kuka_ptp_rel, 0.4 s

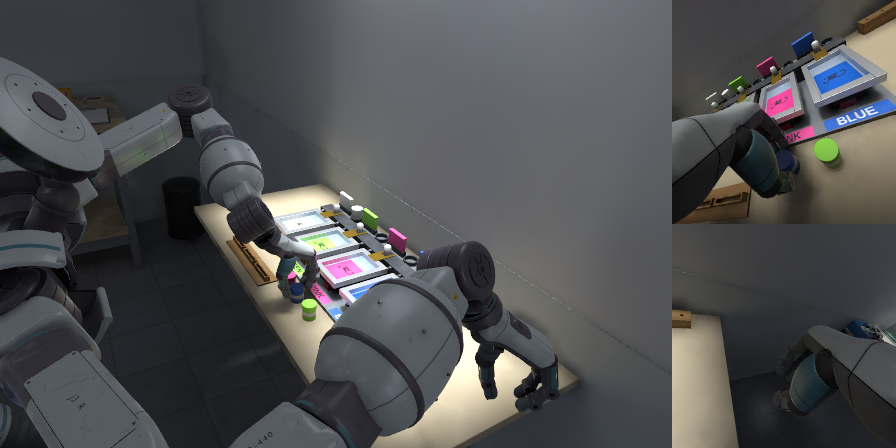R joints 143 79 -98 100 62 -84 64, 724 -615 1035, 0 0 -100, 72 -70 0, 26, tips 21 35 153, 34 81 154, 9 81 154. L joints 142 24 -111 124 63 -85 116, 636 -35 907, 0 0 -100, -97 -23 0, 46, tips 21 -25 153, 29 -91 155, 6 -91 155. Torso joints 336. Base. Camera 189 -933 1616, 47 75 -46, 86 -51 4

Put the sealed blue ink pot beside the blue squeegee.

R: GRIP(26.1)
L: GRIP(35.2)
L: SET_thumb({thumb_x -0.1, thumb_y -4.6, thumb_z 0.0})
L: SET_index({index_x 0.1, index_y 4.2, index_z 0.1})
L: SET_middle({middle_x 0.0, middle_y 6.0, middle_z 0.1})
